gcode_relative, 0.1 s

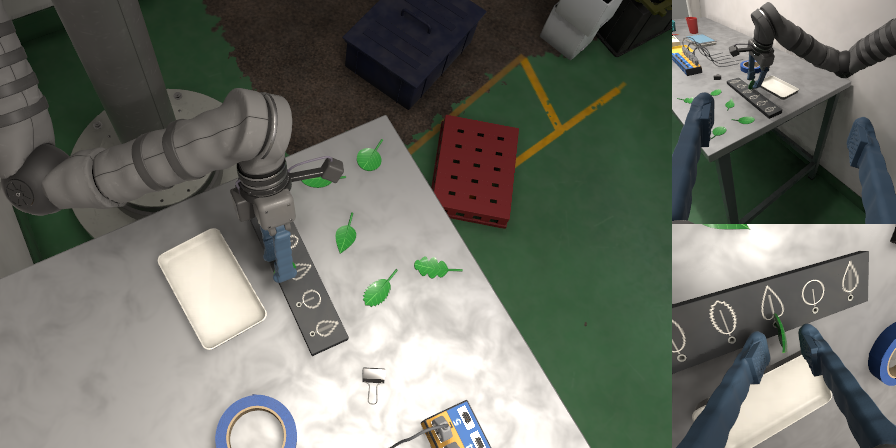R 538 -405 62, 22 -31 -93, 63 -68 37, 29. L 410 129 303, 4 -98 -19, -100 -3 -8, 124. Camera 694 -717 1029, -9 38 -92, 94 34 4

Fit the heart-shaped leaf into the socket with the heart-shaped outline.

T1 G91 G1 X-0.1 Y0.4 Z1.3 A0.0 B0.0 C0.0 S38.6
